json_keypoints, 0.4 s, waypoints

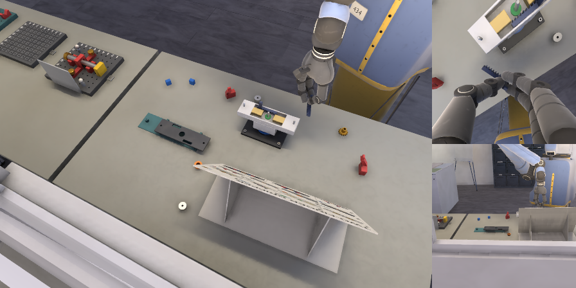R 480 48 975, 0 2 -100, -31 -95 -2, 0, tips 0 -10 176, 15 5 176, -15 13 178. Base. Camera 1088 376 1746, -29 -44 -85, -77 64 -6
{"arm": {"points": [479.5, 46.0, 1094.5, 482.8, 57.8, 974.7, 476.7, 38.8, 974.3], "thumb": [0.0, -10.3, 176.1], "index": [15.2, 4.7, 176.3], "middle": [-15.2, 13.2, 178.5]}, "base": [0.0, 0.0, 0.000]}

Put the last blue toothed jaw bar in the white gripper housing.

{"arm": {"points": [517.8, 39.9, 1124.4, 523.3, 51.0, 1004.6, 507.9, 38.3, 1004.4], "thumb": [0.0, -4.1, 173.4], "index": [15.2, 3.9, 175.1], "middle": [-15.2, 5.4, 175.8]}, "base": [-0.3, 0.1, 0.000]}
